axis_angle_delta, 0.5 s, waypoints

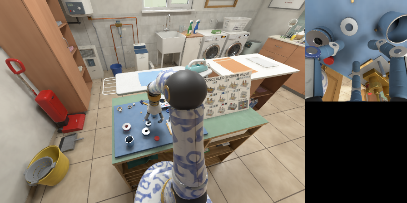R 471 2 82, -1 -1 -100, 28 -96 0, 53, tips 0 -34 146, 29 17 147, -30 17 147. Base. Camera 20 130 685, 71 -18 -68, -25 -97 0

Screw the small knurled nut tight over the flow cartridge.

position: 1.4 3.9 -2.2; rotation: 0.10 -0.08 0.99 4.4; gripper: 5.2; thumb: 0.0 0.1 0.0; index: 0.0 0.0 0.0; middle: 0.0 0.0 0.0
base: 0.0 0.0 0.0
